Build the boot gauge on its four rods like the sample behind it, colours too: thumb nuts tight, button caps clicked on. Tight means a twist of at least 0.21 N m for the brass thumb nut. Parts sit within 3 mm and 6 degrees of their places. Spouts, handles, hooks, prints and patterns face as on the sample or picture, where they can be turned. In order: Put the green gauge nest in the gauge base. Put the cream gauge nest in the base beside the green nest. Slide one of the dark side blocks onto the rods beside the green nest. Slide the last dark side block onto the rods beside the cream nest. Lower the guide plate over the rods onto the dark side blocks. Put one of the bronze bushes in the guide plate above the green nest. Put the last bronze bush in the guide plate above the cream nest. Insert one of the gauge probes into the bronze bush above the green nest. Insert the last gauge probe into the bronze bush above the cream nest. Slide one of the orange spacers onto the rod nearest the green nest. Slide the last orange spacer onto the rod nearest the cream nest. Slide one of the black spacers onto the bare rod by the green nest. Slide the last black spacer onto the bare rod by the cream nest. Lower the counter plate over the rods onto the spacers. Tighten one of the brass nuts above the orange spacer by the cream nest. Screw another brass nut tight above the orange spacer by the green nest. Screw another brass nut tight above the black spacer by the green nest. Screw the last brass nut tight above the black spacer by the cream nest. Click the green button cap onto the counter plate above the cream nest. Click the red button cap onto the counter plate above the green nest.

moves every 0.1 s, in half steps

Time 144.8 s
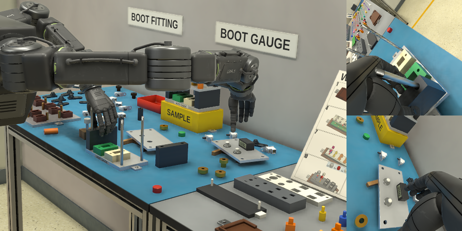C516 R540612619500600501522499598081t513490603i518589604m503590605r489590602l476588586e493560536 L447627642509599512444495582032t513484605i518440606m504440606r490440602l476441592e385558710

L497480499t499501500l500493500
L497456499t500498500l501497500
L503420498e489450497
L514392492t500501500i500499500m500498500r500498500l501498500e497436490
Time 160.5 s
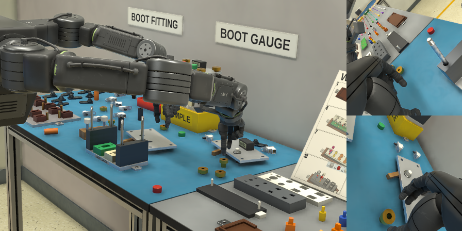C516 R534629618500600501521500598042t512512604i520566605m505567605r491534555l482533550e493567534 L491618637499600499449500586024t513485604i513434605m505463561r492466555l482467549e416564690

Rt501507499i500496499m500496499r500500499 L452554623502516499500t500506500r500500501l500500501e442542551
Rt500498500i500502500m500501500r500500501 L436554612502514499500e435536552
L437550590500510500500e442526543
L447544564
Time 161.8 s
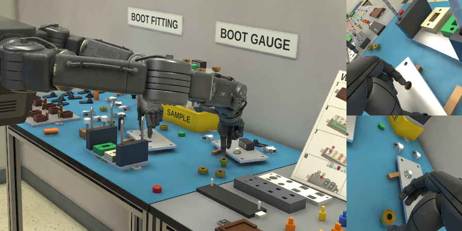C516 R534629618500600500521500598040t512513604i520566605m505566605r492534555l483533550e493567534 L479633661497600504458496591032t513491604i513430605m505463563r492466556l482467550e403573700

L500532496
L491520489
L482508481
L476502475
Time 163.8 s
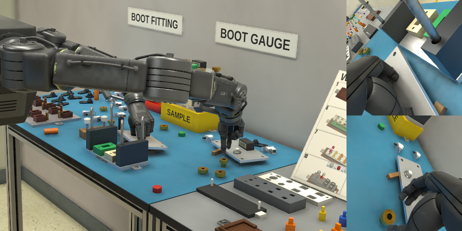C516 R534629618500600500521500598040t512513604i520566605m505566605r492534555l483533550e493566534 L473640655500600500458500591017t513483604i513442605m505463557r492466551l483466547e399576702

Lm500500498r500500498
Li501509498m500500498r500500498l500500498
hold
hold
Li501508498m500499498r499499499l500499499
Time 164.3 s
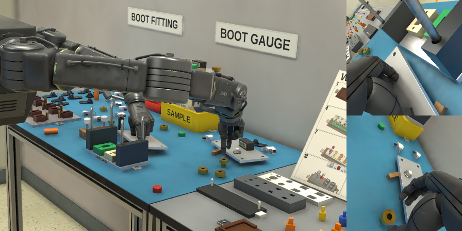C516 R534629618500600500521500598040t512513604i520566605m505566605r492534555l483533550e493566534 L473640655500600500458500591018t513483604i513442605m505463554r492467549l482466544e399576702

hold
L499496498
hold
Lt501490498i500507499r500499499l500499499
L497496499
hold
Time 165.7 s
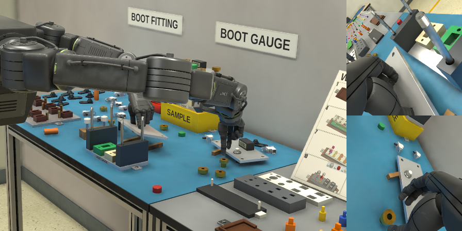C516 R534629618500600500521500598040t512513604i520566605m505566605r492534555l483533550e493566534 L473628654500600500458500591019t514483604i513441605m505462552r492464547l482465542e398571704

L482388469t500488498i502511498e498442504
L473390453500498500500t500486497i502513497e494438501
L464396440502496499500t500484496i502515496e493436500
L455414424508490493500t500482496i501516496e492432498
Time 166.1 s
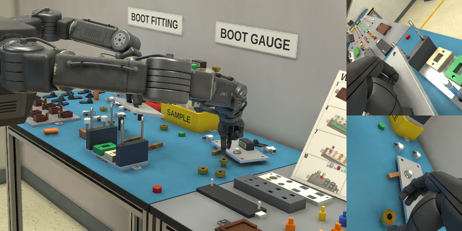C516 R534630618500600500521500598040t512513604i520566605m505566605r492534555l483533550e493567534 L469611647501600501457500590017t513482604i514442604m505462552r492464547l482465542e396560704

L448430412511482487500t501483496i501515496e493422492
L442458402517472478500
L442482402518468475500
L453504421513474478500
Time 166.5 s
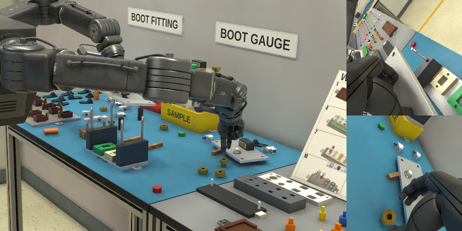C516 R534629618500600500521500598040t512513604i520566605m505566605r492534555l483533550e493566534 L461603633510599511445496584017t513482604i513442604m505462552r492464547l482465542e396546702

L467520448507482484500
L482520473
hold
hold
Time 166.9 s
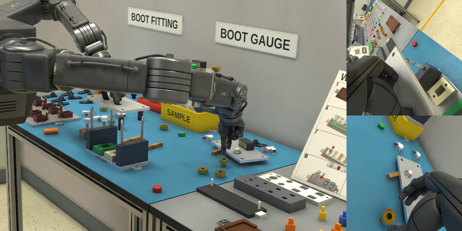C516 R534629618500600500521500598040t512513604i520566605m505566605r492534555l483533550e493566534 L458606626515598515439498579017t513482604i513442604m505462552r492464547l482465542e399543700

hold
hold
hold
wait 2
L498500501
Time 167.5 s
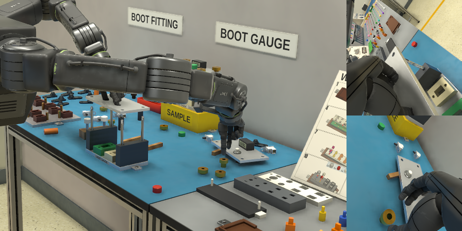C516 R534629618500600500521500598040t512513604i520566605m505566605r492534555l483533550e493566534 L458606626515598515439498579017t513482604i513442604m505462552r492464547l482465542e399543700

hold
hold
hold
hold
L496500500502500499500
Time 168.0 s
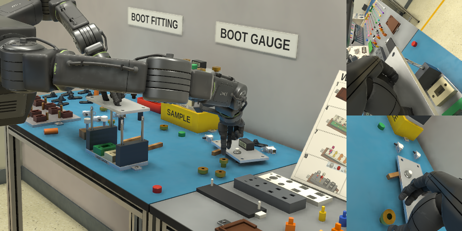C516 R534629618500600500521500598040t512513604i520566605m505566605r492534555l483533550e493566534 L458606626515598515439498579017t513482604i513442604m505462552r492464547l482465542e399543700

L494504501501500497500
L494508501501500495500
L494510501
L496512500
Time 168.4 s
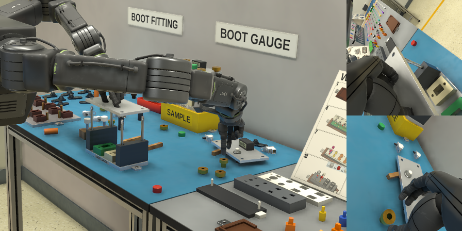C516 R534629618500600500521500598040t512513604i520566605m505566605r492534555l483533550e493566534 L458607627517597515439498579017t513482604i513442604m505462552r492464547l482465542e399544700

L497512499
L497512499
L498512501
L498510501
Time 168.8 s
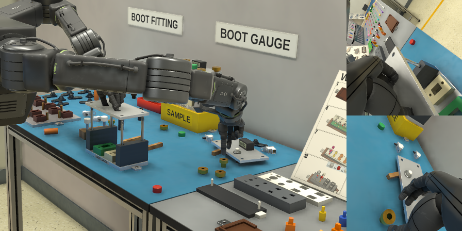C516 R534629618500600500521500598040t512513604i520566605m505566605r492534555l483533550e493566534 L457610627517597515439498579017t513482604i513442604m505462552r492464547l482465542e399546700

L498510501
L497510499
L497510499
L497508499
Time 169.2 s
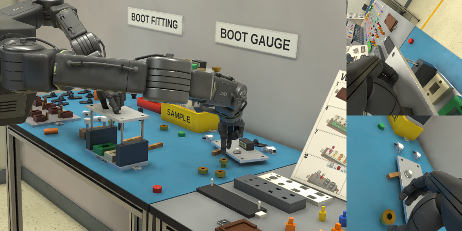C516 R534629618500600500521500598040t512513604i520566605m505566605r492534555l483533550e493566534 L458612627517597515439498579017t513482604i513442604m505462552r492464547l482465542e400548700

L496508500
L496510500
L496508500t499483496
hold
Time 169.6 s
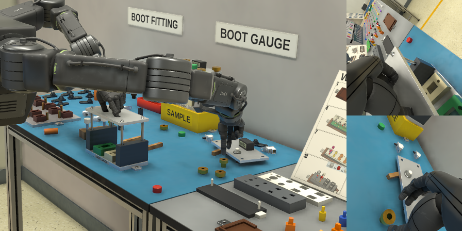C516 R534629618500600500521500598040t512513604i520566605m505566605r492534555l483533550e493566534 L458614627517597515439498579017t513482604i513442604m505462552r492464547l482465542e400549701

hold
hold
L497506499e503500498
L497516499t500482496i502516496e504510500
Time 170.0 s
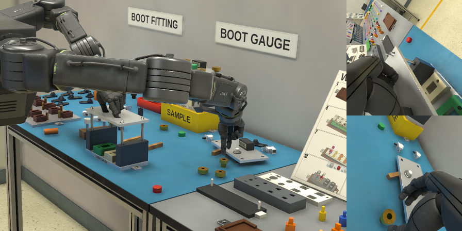C516 R534629618500600501521500598040t512513604i520566605m505566605r492534555l483533550e493566534 L458615627517597515439498579017t513482604i513442604m505462552r492464547l482465542e400550701

L497532499e507520500
R497500502 L498542501e509532499
R495510503 L497546499e508536502
R496522505499502498500 L496544500e507536500
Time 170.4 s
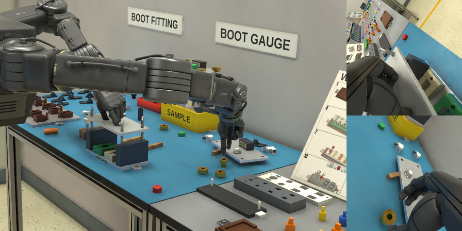C516 R534630619500600501521500598040t512513604i520566605m505566605r492534555l483533550e493567534 L458621627517597516439498579016t513482604i513442604m505462552r492464547l482465542e402554701

R496532505 L496536500e508530498
R497536502t500503500i500497500m500498500 L497526499e504524500
R497530502500500500500t500505500i500495500m500496500 L497518499e503516501
R497522499i500495500m500496500 L497512499t501487497i502512497e503510498
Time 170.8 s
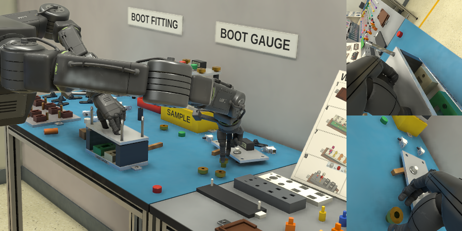C516 R534636619500600500522500598036t513515604i520563605m505564605r492534555l483533550e493569536 L458627627517597515439498579016t512481604i513442604m505462552r492464547l482465542e403558701

R497512499t500504500i500495500m500496500 L497506499t500495499i501504499
Rt500504500i500495500m500496500 Lt500501500i500499500
Ri500495500m500496500 Lt500501500
Rt500503500i500495500m500496500
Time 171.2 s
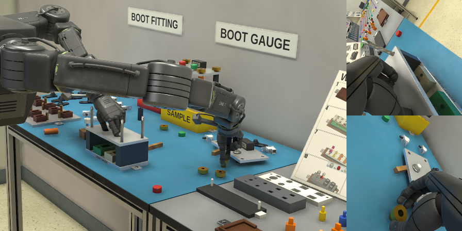C516 R534637619500600500522500598025t513520604i520557605m505559605r492534555l483533550e493570536 L458628627518597515439499579019t513483604i513440604m505462552r492464547l482465542e403559701

Rt500504500i500495500m500496500 L496494500t500501500i500499500
Rt500504500i500495500m500496500 L496492500t500502500i500498500
Rt500499500i500498500m500496500 L495488499t500505500i500494500m500501503r500501502l500501501
Ri500500499m500496501 L495488499t499504500m500501505r500502503
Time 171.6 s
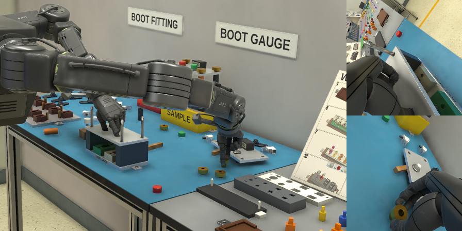C516 R534637619500600500522500598020t512521605i520553606m505554605r492534555l483533550e493570536 L458627627518597515439499579022t513485604i513438605m505462553r492464547l482465543e403559701

Rt500505499i500496499m500499500 L494486497t499509500i500491500r500501505l500502504
R497496502t501516496i499492498m500497498r500500498l500500498 L494486497t499507500i500493501m500500505l500501503
R496494500t502519495i499491498m500495497 L494486497t500514500i501487501m500500505r500500502l501502503
R496490500r500500497 L492486495t500515500i501486500r500500502l501501503
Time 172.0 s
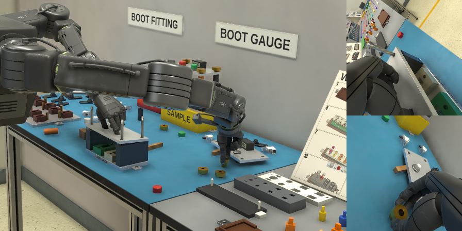C516 R534637619500600500522500598018t512523604i521552606m505554605r492534554l482533549e494570536 L457625626518597515439499579023t512485604i512435605m505463560r492466552l482467546e402557701

R496478500i498490497m500493497l501500498 L491484496t501516499i501485499l501500503
R491462501r500500498 L491480496t501518499i501485499m500500501r500500502
R472442503500498500500r500500498l501500498 L495468499t500515498i500490499m500500501r500500502l500500501
R450426506500496500500 L498454504500498500500t500508500i500495500l500500501
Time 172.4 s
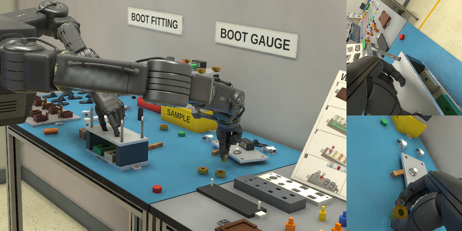C516 R534634619500600500522500598017t512523604i520552606m505554605r492534552l483533547e493567535 L457623626518597516439499579034t513492604i513428606m505463562r492466554l482467549e402555701

R421414512503492501500r500500498l500500498 L496424516497492499500t500498500i500504500
R396410517504488500500t503518494i498489496m499492497r500500498l500500498e491452468 L489402532495480499500t501484500i501516499m500500497r500500498l500500499e447436517
R378412518505484501500t503521493i498488495m499491496r500500498e490454471 L481404555490458499500t501474498i501525497l501500498e427446526
R368418520505480501500t503522492i497487495r500501498l500501499 L476420574484438500500t500502500i499496500m500500501r500501501l500500501
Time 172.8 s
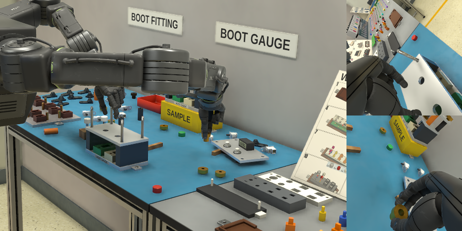C516 R519618622501600502516498599017t513523604i521552606m505553605r492533549l483533544e492560529 L456609630517598515431501573018t513483604i514441605m505463560r492466554l482467549e395546703

R361426519504478502500l500501499 L476446586481424499500r500500502
R359432520504478502500 L476466589481418499500m500500502
R356440520505478501500r499501499l500501499 L477480588482416501500
R354448521505478501500e498470508 L476490586483416503500
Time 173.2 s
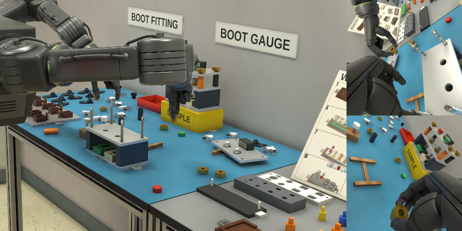C516 R496607625500600505504495600017t513524604i519552605m504553604r492534548l482534543e490555526 L452601644511599510407507535034t513493605i513429606m505463562r492466556l482467550e381546709

R350458521505476501500e501470521 L476498586485416502500e453508514
R348470522505476501500e505474532 L476504586486414504500
R346490523505476501500e509482543 L476512586489414504500
R352514520505478501500e513492557 L476522586490414506500e478490502
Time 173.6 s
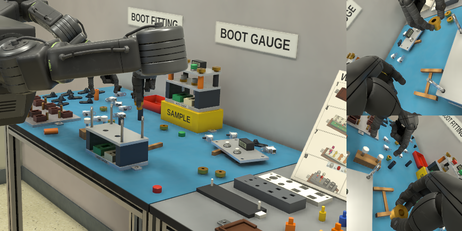C516 R472601629499600508491492599017t513524604i519552605m504553604r491535547l482535543e491550530 L448601658505600504401506487034t513493605i513428606m505463562r492466556l482467550e373548711

R373548517505482501500 L477534588491418508500e485474495
R399574513 L478544585492426507500e492464491
R435582508503494501500 L483550566497446506500e500480496
R464570502 L488548542499468503500e504498500
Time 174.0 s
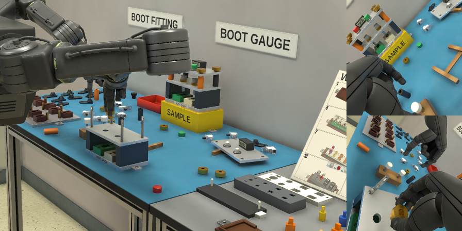C516 R454611632499600510484490598017t513524604i519552605m504553604r491535547l482535543e493554540 L444608672501600500415501447034t513493605i513428606m505463562r492466556l482467550e371544710

R486544499 L493536520501486502500
hold
Rt502521493i498486495r500501499l500501500
hold
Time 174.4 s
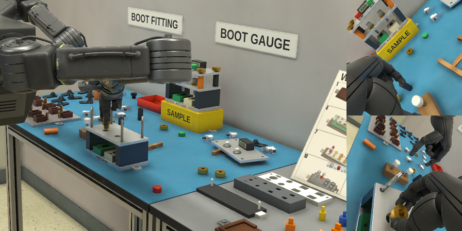C516 R452617632499599510483490598017t513524604i519552605m504553604r491535547l482535543e494558542 L444612675500600500418500442034t513493605i513428606m505463562r492466556l482467550e371545711

hold
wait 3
L498498497
hold
hold
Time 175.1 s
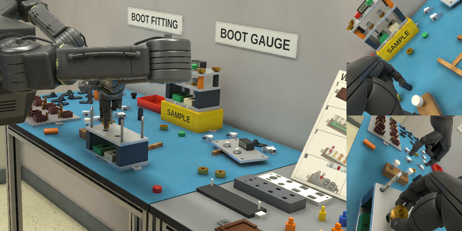C516 R452617632499599510483490598017t512523604i519552605m504553604r491536547l482535543e494558542 L444612674500600501418500442034t513493605i513428606m505463562r492466556l482467550e372545710

hold
R499502498499498510500
R499504498499498519500
R501506497
hold
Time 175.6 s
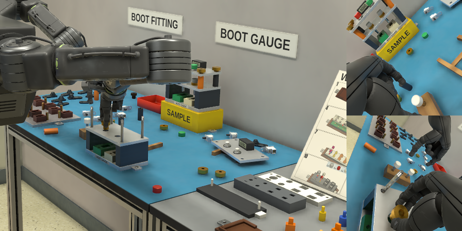C516 R452617632493599510483489598017t512523604i519552605m504553604r491536547l482535543e494558540 L444612674500600500418500442034t513493605i513428606m505463562r492466556l482467550e372545710

R499506498500500504500
hold
R498504497
R497502495499500498500
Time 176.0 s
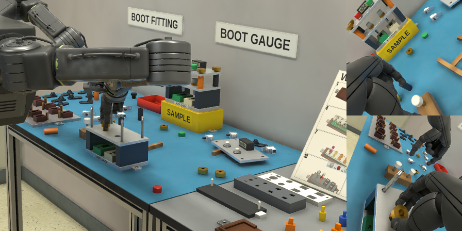C516 R452618632489599510483488598017t512523604i519552605m504553604r491536547l482535543e494559540 L444612674500600500418500442034t513493605i513428606m505463562r492466556l482467550e372545710

R494502494495500491500
R490500499491500484500
R489500504481500483500
R490500511474502487500
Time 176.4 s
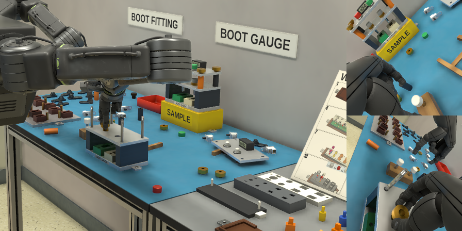C516 R452619632495600505483494598017t511524604i519552605m504553604r491536547l482535543e494557544 L444613674500600501418500442034t513493605i513428606m505463562r492466556l482467550e372545710

R498500513474502499500
R504500511477500509500
R510500506490500518500m501493498
R512500500502500520500
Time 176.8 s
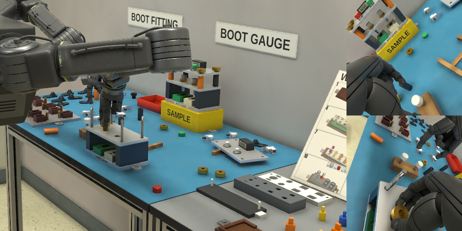C516 R452619633493599492483507598017t512523604i519551605m505553604r491536547l482535543e494554550 L444612674500600501418500442034t513493605i513428606m505463562r492466556l482467550e372545710

R509500492515500517500
R505500485522500510500
R500500484523500500500
R495500487521502492500
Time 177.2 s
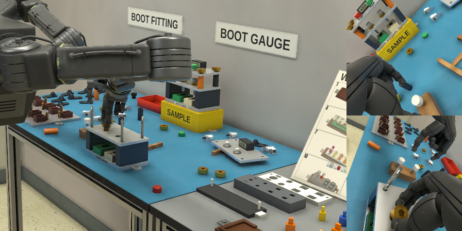C516 R453619632486599502483496598017t512523604i520552606m506554605r491536547l482535543e494558543 L444613675500600500418500442034t513493605i513428606m505463562r492466556l482467550e372545710

R491502496506500490500
R492502502490500492500
R494504506485500495500
hold
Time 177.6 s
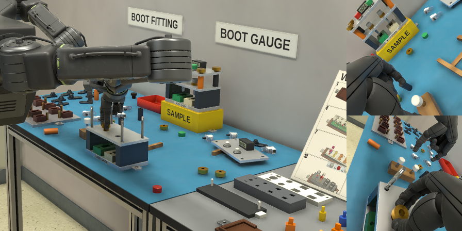C516 R452619632491600501483497599017t511523604i520551606m506554605r491536547l482535543e494558544 L444612674500600501418500442034t513493605i513428606m505463562r492466556l482467550e372545710

R498504501
hold
hold
R497502499
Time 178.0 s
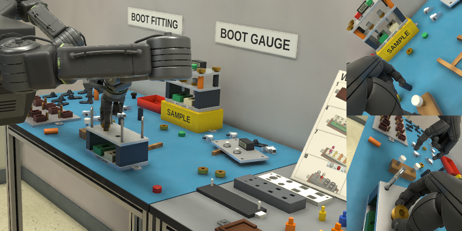C516 R452619632491600499483499599017t511523604i520551606m506554605r491536547l482535543e494557545 L444612674500600501418500442034t513493605i513428606m505463562r492466556l482467550e372545710

Lt500502500i501497500m500500504
Rt505522493m499491497 Lt500507500i503492500m499499517
Lt500513500i504489500m499482535
Lt500514499i505486499m500454537
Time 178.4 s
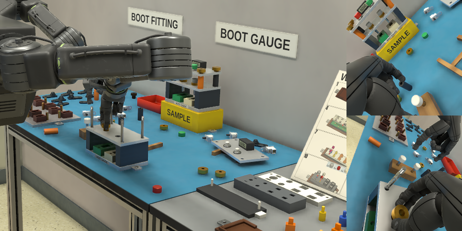C516 R452619632491600499483499599017t512523604i520551606m505553605r491536547l482535543e494557545 L444612674500600501418500442046t513500605i515421606m504462581r492466556l482467550e372545710

Lt500510498i505490498m501455524
Li503495499m501467508
Lm501484500
hold
